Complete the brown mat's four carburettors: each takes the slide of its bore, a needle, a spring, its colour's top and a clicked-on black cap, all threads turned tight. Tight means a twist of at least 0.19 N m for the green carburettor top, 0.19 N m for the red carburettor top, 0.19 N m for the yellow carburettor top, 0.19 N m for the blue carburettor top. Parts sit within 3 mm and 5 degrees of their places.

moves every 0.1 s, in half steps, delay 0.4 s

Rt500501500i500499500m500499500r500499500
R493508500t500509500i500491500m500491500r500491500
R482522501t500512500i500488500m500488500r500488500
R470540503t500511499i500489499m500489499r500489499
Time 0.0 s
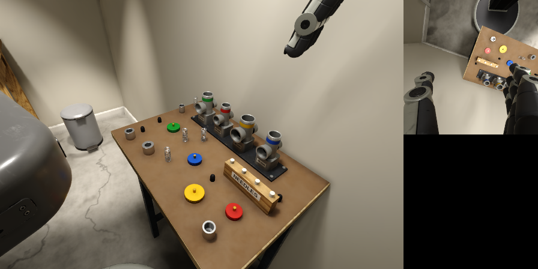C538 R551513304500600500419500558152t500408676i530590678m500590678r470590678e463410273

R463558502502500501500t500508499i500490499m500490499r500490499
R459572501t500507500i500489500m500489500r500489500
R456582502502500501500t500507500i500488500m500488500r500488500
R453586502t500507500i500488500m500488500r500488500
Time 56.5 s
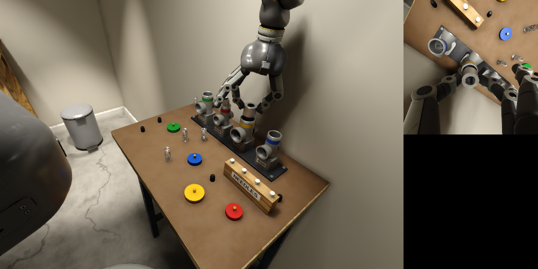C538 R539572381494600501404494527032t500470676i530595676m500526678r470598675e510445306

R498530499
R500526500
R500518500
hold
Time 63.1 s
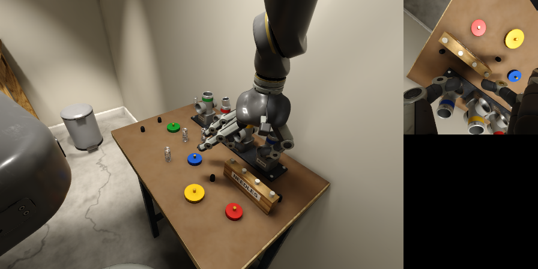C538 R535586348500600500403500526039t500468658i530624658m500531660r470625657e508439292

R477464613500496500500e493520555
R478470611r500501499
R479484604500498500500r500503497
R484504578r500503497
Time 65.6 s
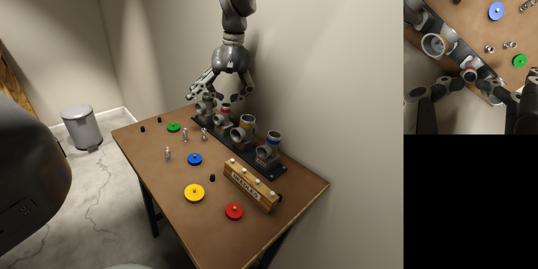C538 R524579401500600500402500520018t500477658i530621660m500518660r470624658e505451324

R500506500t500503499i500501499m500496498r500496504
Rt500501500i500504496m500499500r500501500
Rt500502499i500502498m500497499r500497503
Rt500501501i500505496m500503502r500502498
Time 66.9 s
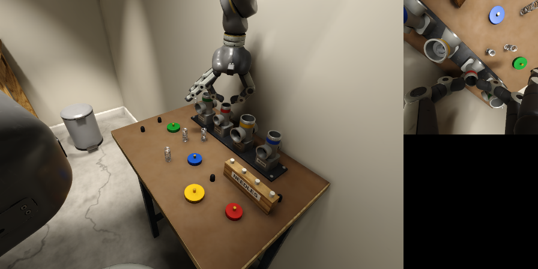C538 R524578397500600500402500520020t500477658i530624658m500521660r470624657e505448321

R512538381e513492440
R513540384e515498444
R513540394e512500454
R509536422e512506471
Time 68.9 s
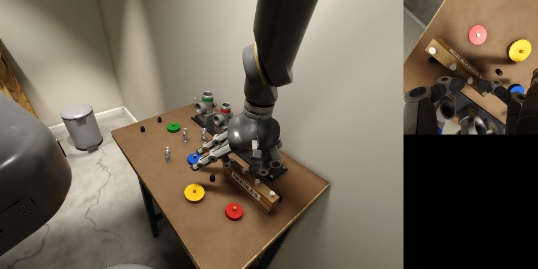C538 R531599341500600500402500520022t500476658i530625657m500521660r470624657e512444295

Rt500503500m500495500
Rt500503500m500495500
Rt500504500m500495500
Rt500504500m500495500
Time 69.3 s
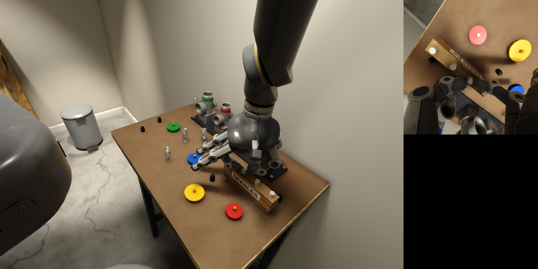C538 R531599341500600500402500520013t500481658i530625657m500517660r470624657e512444295

Rt500500499m500499499
Rt500501498i500496504m500496497r500495504
R498490499i500493506r500493506
R500468500t500503498i500493506m500495498r500493506
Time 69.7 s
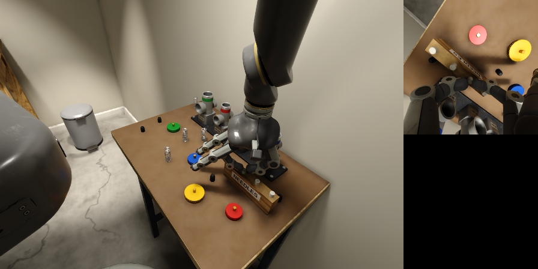C538 R531599341500600500402500520005t500484658i530625657m500512660r470624657e512444295

R500442500i500493506r500492506
R499418502i500493505r500492506
R501402508i500495504r500492506
R504396521i500498502r500493505
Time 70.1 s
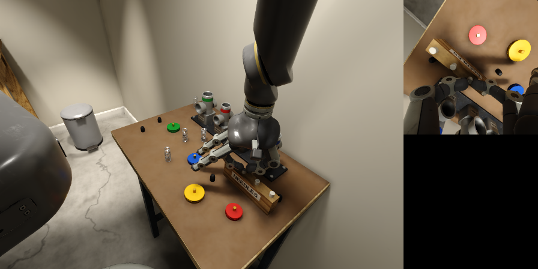C538 R531598341500600500402500520004t500484658i530622660m500511660r470621660e512444294

R509408544498500499500i500497502
R513428572i500500499r500498501
R516452595
R520474606500500500500r500499500
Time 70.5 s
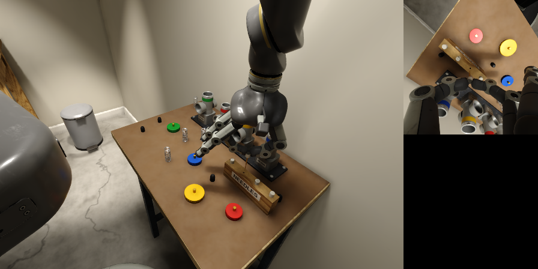C538 R532581341500600500402500520004t500484658i530613666m500511660r470612667e504434288

R520490606i500505496r500498501
R519498600
R516504582e523538550
R510512556e517532533
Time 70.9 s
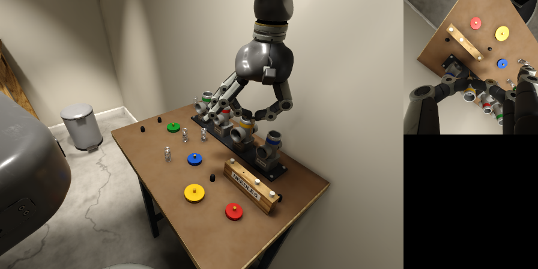C538 R535564359501600500402501520004t500484658i530608670m500511660r470608670e500431294

R505512529e510520520
R503506510e504506508
R500500503501500498500
hold
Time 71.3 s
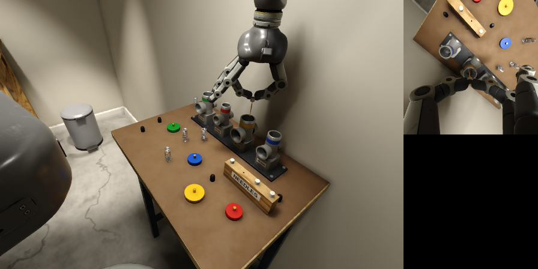C538 R538564377501600499402501520004t500484658i530608670m500511660r470606671e504438304

hold
R501516498503500502500
R501534498505500506500
R501546498
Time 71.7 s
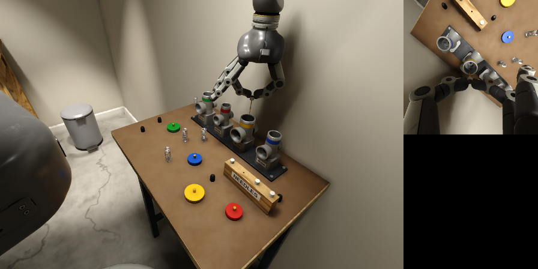C538 R539566381501600500402501520004t500484658i530608670m500511660r470606671e505440307

R501550498
R498548499
R497542500500500500500
R500532500
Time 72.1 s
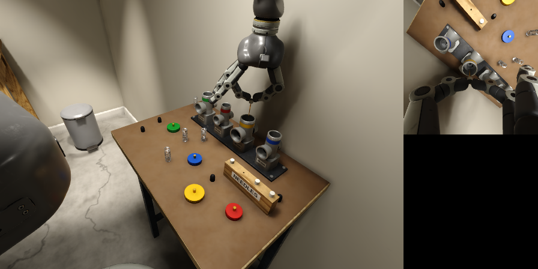C538 R539571381499600502402498520004t500484658i530608670m500511660r470606671e509444306

R503522500
R500510500
hold
hold
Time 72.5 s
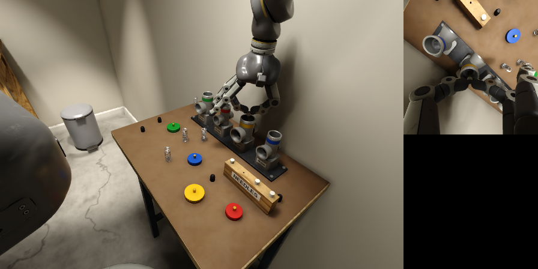C538 R538580381498600502402498520004t500484658i530608670m500511660r470606671e511448309

hold
Rt500502499i500503498m500498499
Rt500501500i500501500m500499500
Rt500498500m500502500
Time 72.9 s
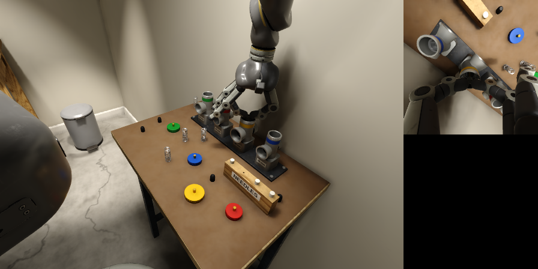C538 R539583381498600502402498520004t500484658i530608670m500511660r470606671e512450309

Rt500497500m500503500
Rt500495500m500506500r500501499
Rt500493500i500509494m500509500r500510494
Rt500495500i500512491m500508500r500514490
Ri500511491r500514490
Ri500509492r500506495
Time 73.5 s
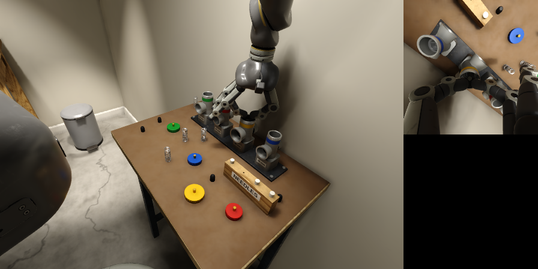C538 R539583381498600502402498520006t500483658i530608670m500512660r470606671e512450309

Ri500507494r500509492
Rr500505496
Rr500505496
R502494491r500503497
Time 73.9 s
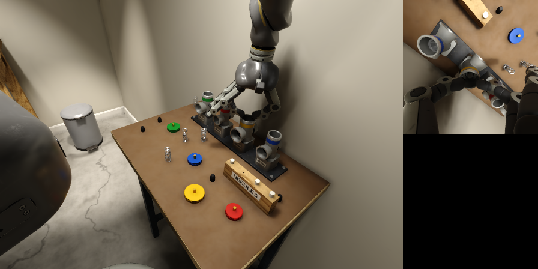C538 R539583381498600502402498520021t500477658i530618662m500521660r470618663e512450309

R503482472
R505484444500498500500r500502498
R508498410r500504496
R512512388498496499500e500478430
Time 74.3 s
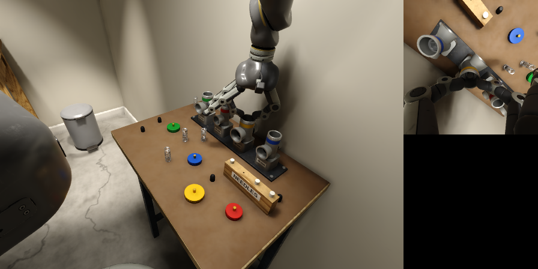C538 R539583381498600502402498520022t500476658i530625657m500522660r470623659e512450309

R512518378498496499500
R512522378498496499500
R512522378498496499500
R511528383497496500500
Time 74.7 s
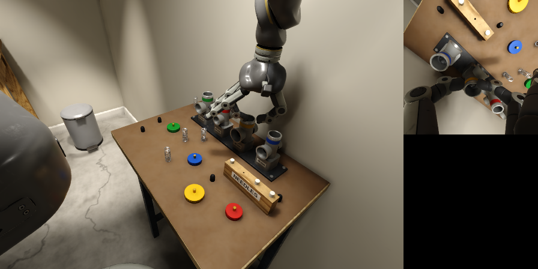C538 R540580369499600502402498519022t500476658i530625657m500522660r470622660e511444301

R511538390497496500500
R510544414
R504544448500498500500
R501534478
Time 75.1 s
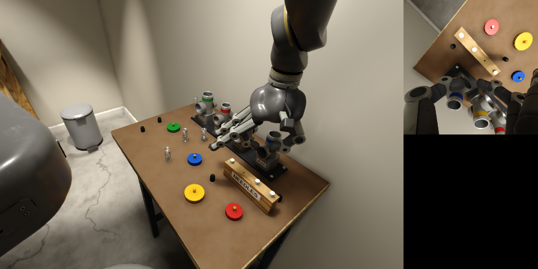C538 R543585342500600501401500516022t500476658i530625657m500522660r470622659e510441286

R500514493
R500502500
hold
hold
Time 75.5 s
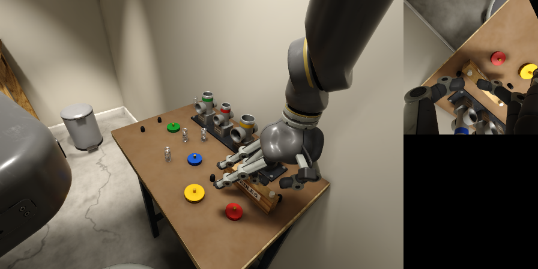C538 R545594324500600501401500513022t500476658i530625657m500522660r470622659e513443278

R500512500
R500520500
R500516500
hold
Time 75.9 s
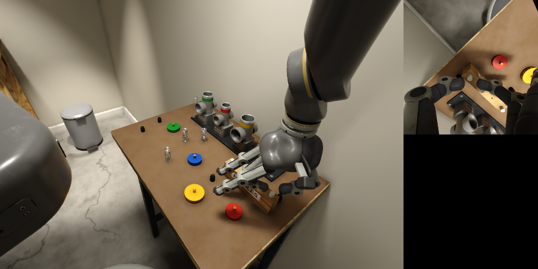C538 R545596323500600500401500514022t500476658i530625657m500522660r470622659e513444278

hold
hold
Rt500505500m500495500r500503497
hold
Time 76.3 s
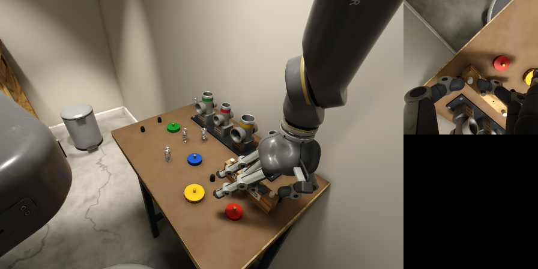C538 R545599323500600500401500514022t500476658i530625657m500522660r470622659e515446279

Rt500505500m500495500
Rt500504500m500494500r500503497
Rt500503500m500495500
Rt500503500m500495500
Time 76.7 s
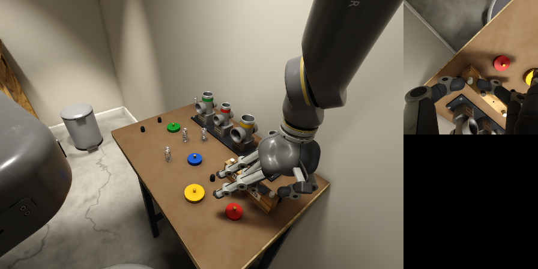C538 R545599323500600500401500514018t500478658i530625657m500520660r470622660e515446279

Rt500504499m500494499
Rt500504500m500494500
Rt500500499m500499499
Rt500501498i500497502m500497498r500502498
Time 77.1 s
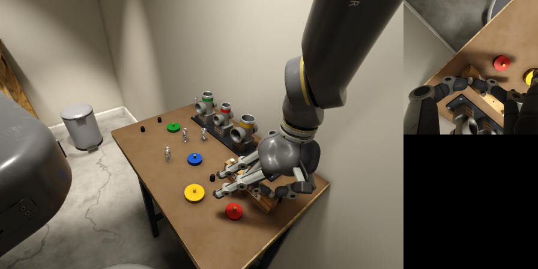C538 R545599323500600500401500514008t500482658i530625657m500513660r470621660e515446279

R500490500t500502498i500494506m500496497r500499501
R502468501t500503498i500493506r500497503
R500440500i500492506r500496503
R500414500i500492506r500496503
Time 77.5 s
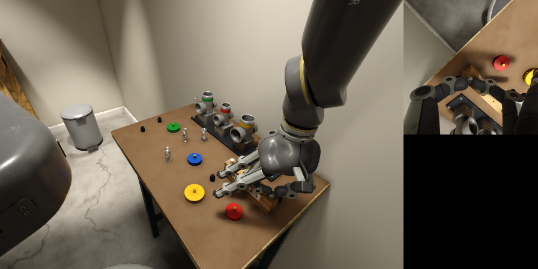C538 R545599323500600500401500514004t500483659i530625657m500511661r470621661e515446279

R501400508i500492505r500497502
R504396521i500492505r500496503
R510404543500500500500
R517420570i500495503r500496503
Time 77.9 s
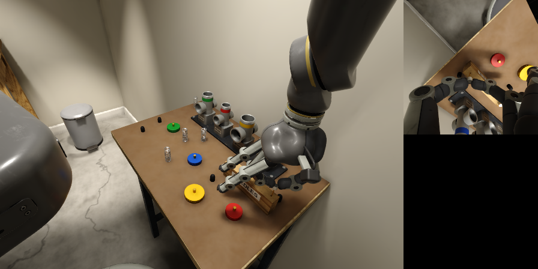C538 R545589323500600500401500514004t500483658i530616664m500511660r470616664e511442277

R521442591498500499500
R525464602e521518549
R526484605
R525500599
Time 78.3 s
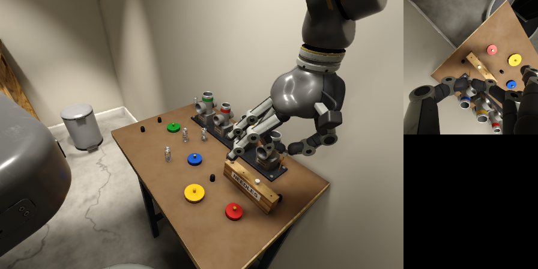C538 R547566332501600501401501513004t500483658i530607670m500511660r470612667e500430276

R518514579
R509526547
R505526519
hold
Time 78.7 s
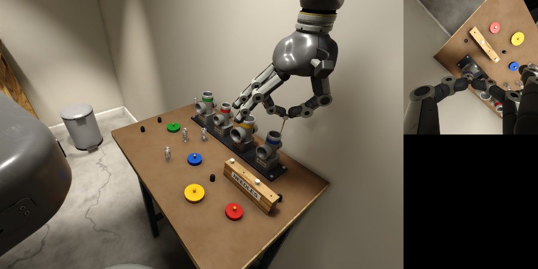C538 R552561352501600499401501514004t500483658i530605671m500511660r470610668e504433285

R500502500
R498500499501500498500
hold
hold
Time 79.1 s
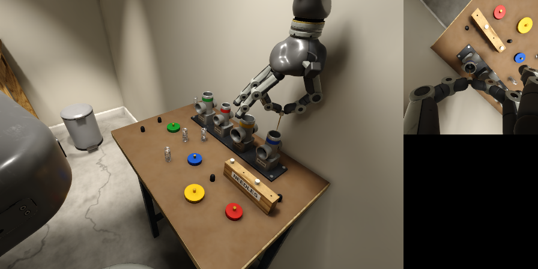C538 R554566361501600499401501514004t500483658i530605671m500511660r470610669e509440293

R500514500504500501500
R500532500506500502500
R500546497504500501500
R500552500
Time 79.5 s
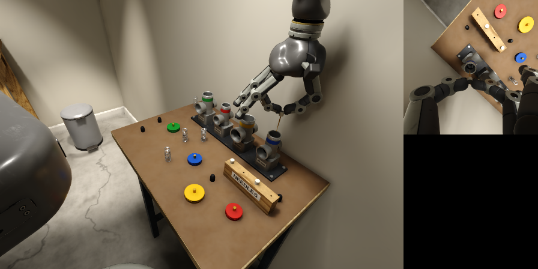C538 R554566361502600500401502514004t500483658i530605671m500511660r470610669e509440293

R499548502
R500542500
R501532498
R501522498
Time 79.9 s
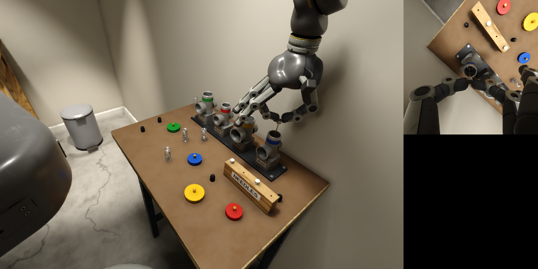C538 R554573361501600503401501514004t500483658i530605671m500511660r470610669e511443292

R500510500
hold
hold
Rt500502499
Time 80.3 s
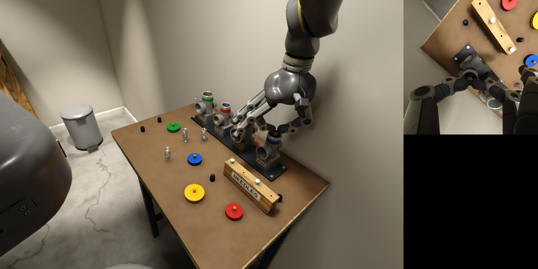C538 R554582361501600503401501514004t500483658i530605671m500511660r470610669e515448294

Rt500501500m500499500
Rt500499500m500501500
Rt500498500m500503500
Rt500496500m500504500
Rt500492500i500508495m500510500r500506496
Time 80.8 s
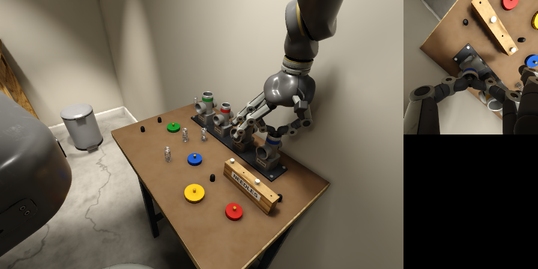C538 R554583361501600503401501514004t500483658i530605671m500511660r470610669e515448295

Rt500494500i500513492r500510492
Ri500515490r500510492
Rt500499500i500511491r500509493
Ri500506494r500506495
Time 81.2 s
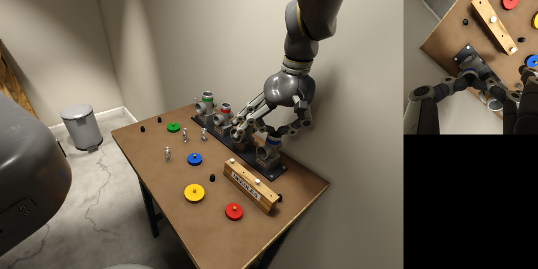C538 R554583361501600503401501514008t500482658i530605671m500513660r470610669e515448295

R498498499i500504496
R493490490i500503497r500501499
R487482475i500503497r500502498
R475492451499500502500
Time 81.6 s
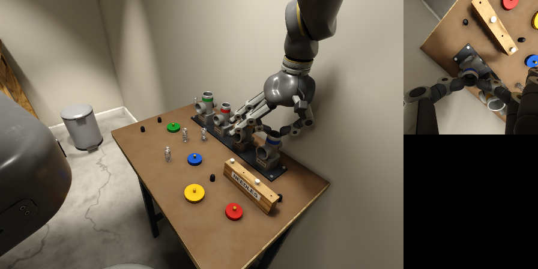C538 R554583361501600503401501514021t500476658i530621661m500521660r470621660e515448295

R462512431i500506494
R454526418497500500500r500503497e489480459
R454534415497500500500e491484463
R460542424
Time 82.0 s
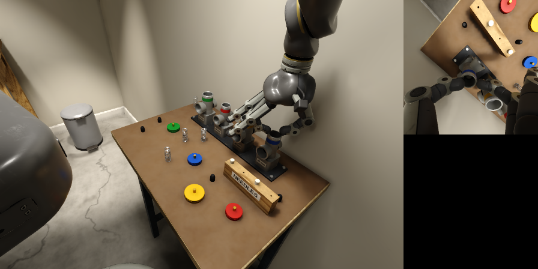C538 R552581358501600503401501514022t500476658i530618662m500521660r470623659e513446293

R466548439498500503500
R479546461
R490538480497500500500
R495520494
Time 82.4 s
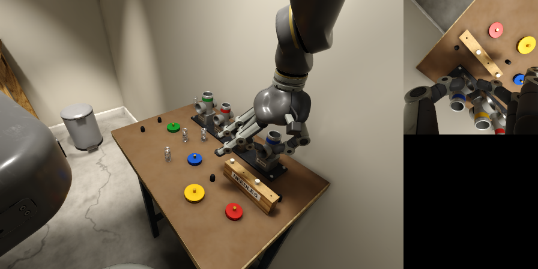C538 R543585341501600502401501514022t500476658i530619662m500521660r470622659e511441285

R498506499
hold
hold
R500510503
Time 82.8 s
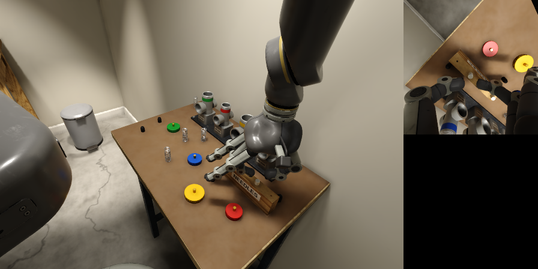C538 R538596331500600500401500514022t500476658i530619662m500521660r470622659e513443284

R499520502
R500516500
hold
hold
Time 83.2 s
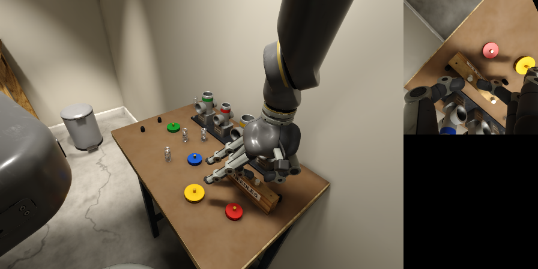C538 R538596331500600500401500514022t500476658i530619662m500521660r470622659e513443285

hold
Rt500504500m500496500r500502498
Rt500505500m500495500
Rt500505500m500495500
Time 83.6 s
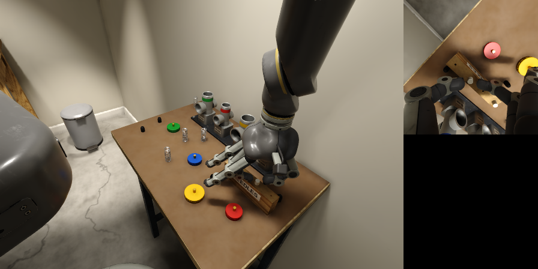C538 R538599332500600500401500514022t500476658i530619662m500521660r470622659e514445286

Rt500504500m500495500r500503497
Rt500503500m500495500
Rt500503500m500495500
Rt500504500m500495500
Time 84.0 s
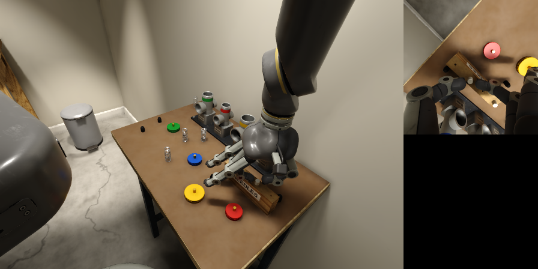C538 R538599332500600500401500514014t500480658i530619662m500517660r470621660e514445286

Rt500504500m500495500
Rt500505500m500495500
Rt500501498i500505495m500497498
R500498500t500502497i500502498m500495496r500500499
